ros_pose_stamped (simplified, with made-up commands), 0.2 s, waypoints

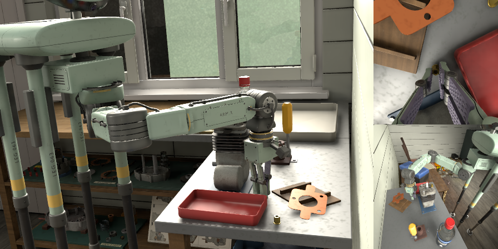R 678 164 23, 0 0 -100, -15 -99 0, 12. Base. Camera 1313 -813 536, -65 71 -26, 75 66 -8
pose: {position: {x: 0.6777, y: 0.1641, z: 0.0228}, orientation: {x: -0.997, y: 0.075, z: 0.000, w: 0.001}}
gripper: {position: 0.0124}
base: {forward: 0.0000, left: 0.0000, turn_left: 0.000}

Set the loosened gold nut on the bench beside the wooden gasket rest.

pose: {position: {x: 0.6777, y: 0.1641, z: 0.0228}, orientation: {x: -0.997, y: 0.075, z: 0.001, w: 0.001}}
gripper: {position: 0.0226}
base: {forward: -0.0001, left: 0.0000, turn_left: 0.000}
